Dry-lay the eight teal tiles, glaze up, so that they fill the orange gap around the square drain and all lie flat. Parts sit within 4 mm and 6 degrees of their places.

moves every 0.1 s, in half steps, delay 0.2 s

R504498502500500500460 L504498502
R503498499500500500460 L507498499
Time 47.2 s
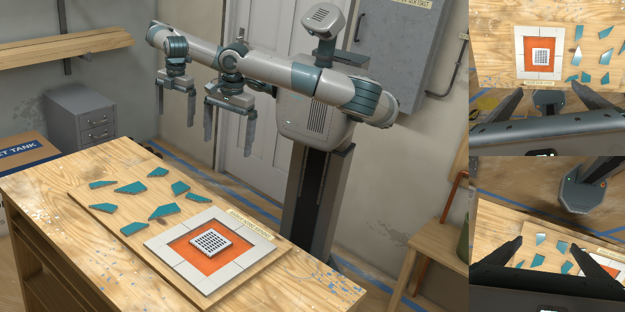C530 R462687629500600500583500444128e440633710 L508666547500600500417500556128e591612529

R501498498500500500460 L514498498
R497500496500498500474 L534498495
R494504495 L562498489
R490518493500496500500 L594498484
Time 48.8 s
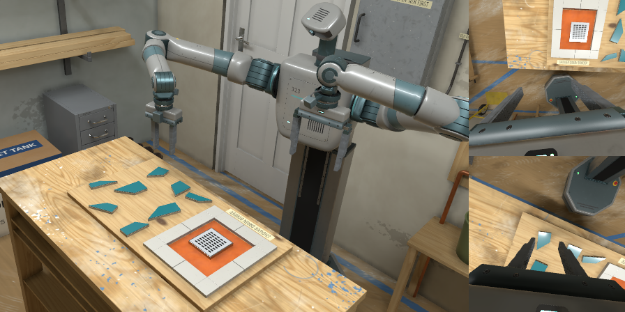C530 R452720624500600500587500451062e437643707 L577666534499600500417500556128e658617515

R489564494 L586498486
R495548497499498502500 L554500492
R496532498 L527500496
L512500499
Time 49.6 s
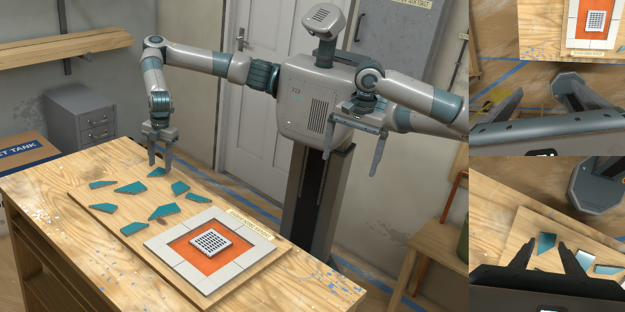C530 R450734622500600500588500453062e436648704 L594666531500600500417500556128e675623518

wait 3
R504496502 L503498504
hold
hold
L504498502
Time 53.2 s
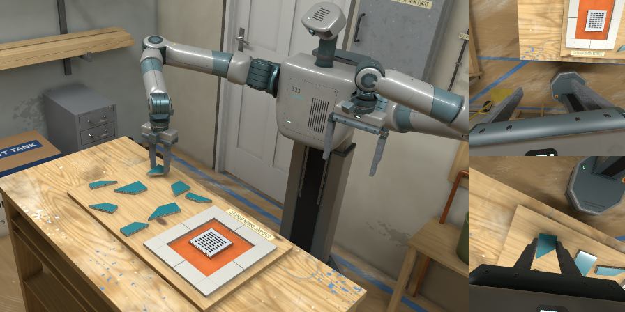C530 R450734622500600500588500452048e436647704 L594666531500600500417500556128e675622518

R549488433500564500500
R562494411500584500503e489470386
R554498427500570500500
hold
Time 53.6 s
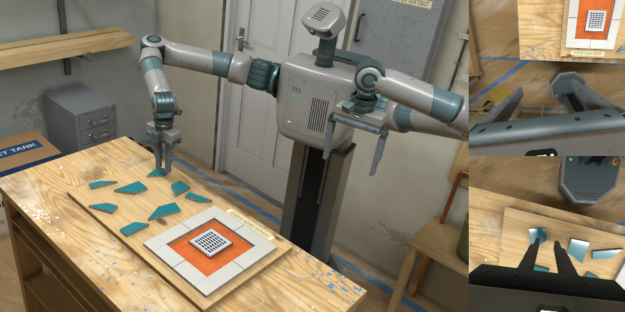C530 R457732612500600500568501427041e434644691 L594666531500600500417500556128e675622518

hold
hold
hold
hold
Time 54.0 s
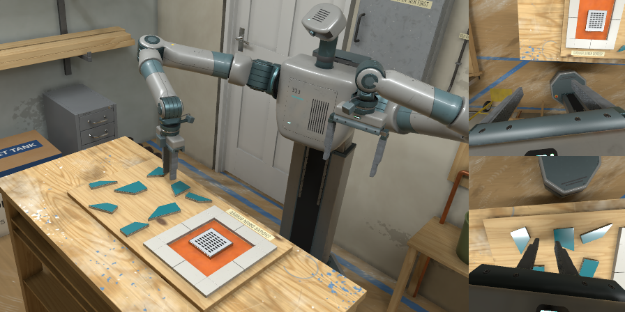C530 R460732607500600501554501416041e434642684 L595666531500600500417500556128e675622518

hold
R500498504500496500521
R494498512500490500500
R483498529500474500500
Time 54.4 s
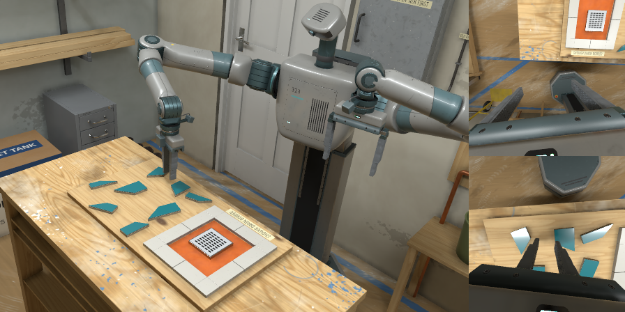C530 R460732607500600500555500416049e434642685 L594666531500600500417500556128e675622518

R470500545500458500500
R460504560500442500500
R456508567500436500500
R463512558500446500500
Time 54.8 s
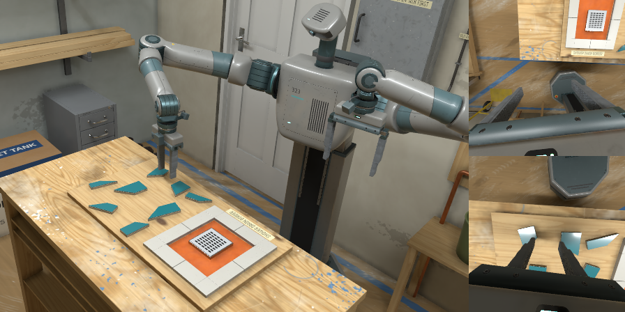C530 R456732613500600500572500430062e435644693 L595666531500600500417500556128e675622518

R472510544500460500500
R484508523500476500500
hold
hold
